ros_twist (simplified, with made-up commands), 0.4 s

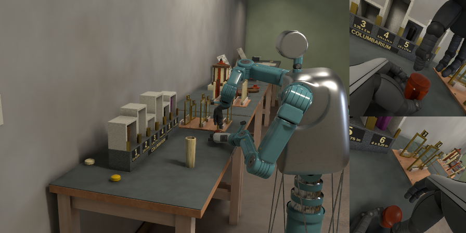R 470 -160 89, 0 1 -100, 47 -88 -1, 57, tips 14 11 124, 22 82 126, 4 83 125. L 467 -147 17, 33 -87 -37, -94 -34 -2, 35, tips 17 -20 124, 21 -72 125, 4 -69 125. Base. Camera 89 1712 612, 31 -92 -25, -95 -32 1

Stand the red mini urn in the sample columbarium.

right_twist: {linear: {x: 0.017, y: -0.065, z: 0.037}, angular: {x: 0.04, y: -0.01, z: 0.66}}
right_gripper: {position: 0.056}
right_thumb: {thumb_x: 0.000, thumb_y: 0.000, thumb_z: 0.000}
right_index: {index_x: 0.000, index_y: 0.000, index_z: 0.000}
right_middle: {middle_x: 0.000, middle_y: 0.000, middle_z: 0.000}
left_twist: {linear: {x: 0.074, y: 0.085, z: 0.056}, angular: {x: 0.00, y: 0.00, z: 0.43}}
left_gripper: {position: 0.020}
left_thumb: {thumb_x: 0.000, thumb_y: 0.000, thumb_z: 0.000}
left_index: {index_x: 0.000, index_y: 0.000, index_z: 0.000}
left_middle: {middle_x: 0.000, middle_y: 0.000, middle_z: 0.000}
cmd_vel: {linear: {x: 0.000, y: 0.000}, angular: {z: 0.000}}
